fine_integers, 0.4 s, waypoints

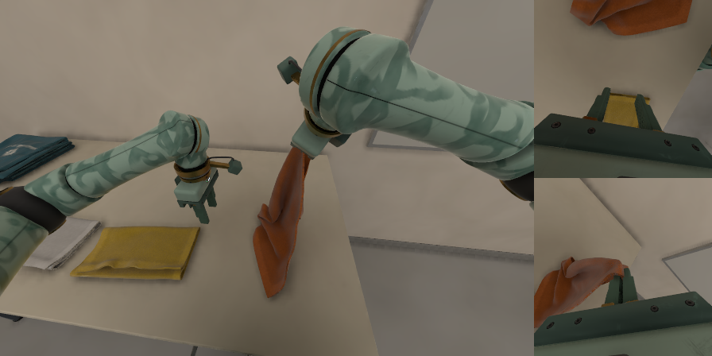R 522 -45 1166, 76 -1 -64, 55 -52 65, 3. L 442 195 983, 0 -1 -100, -100 0 0, 44. Base. Head 7 40. Camera 167 10 1341, 76 9 -64, 12 -99 0
52178,-4526,116626,22022,12307,10188,286,44232,19545,98346,22168,-22199,48,4397,0,0,0,1220,6986

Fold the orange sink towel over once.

53067,-4361,123938,19311,12983,10588,137,44224,19550,98347,22166,-22198,52,4397,1,-23,3,1245,6986
